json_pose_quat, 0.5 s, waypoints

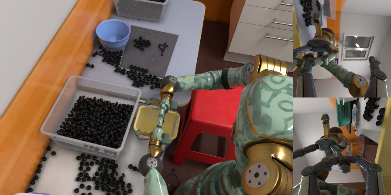R 332 -33 843, 0 100 0, 1 0 -100, 4, tips 0 -7 85, 0 8 86. L 331 -47 890, 0 -99 11, 0 11 99, 83, tips 0 49 97, 0 -51 96. Camera 290 451 1604, 11 -60 -79, -97 -22 3
{"right": {"position": [0.332, -0.033, 0.843], "rotation": [0.708, -0.706, -0.003, -0.003], "gripper": 0.004, "thumb": [0.000, -0.007, 0.085], "index": [0.000, 0.008, 0.086]}, "left": {"position": [0.331, -0.047, 0.890], "rotation": [0.743, 0.669, 0.002, -0.001], "gripper": 0.083, "thumb": [0.000, 0.049, 0.097], "index": [0.000, -0.051, 0.096]}}

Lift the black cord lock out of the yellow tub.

{"right": {"position": [0.332, -0.034, 0.842], "rotation": [0.707, -0.707, -0.003, -0.003], "gripper": 0.000, "thumb": [0.000, 0.001, 0.080], "index": [0.000, -0.005, 0.076]}, "left": {"position": [0.332, -0.043, 0.890], "rotation": [0.742, 0.670, 0.002, -0.001], "thumb": [0.000, 0.050, 0.097], "index": [0.000, -0.050, 0.096]}}
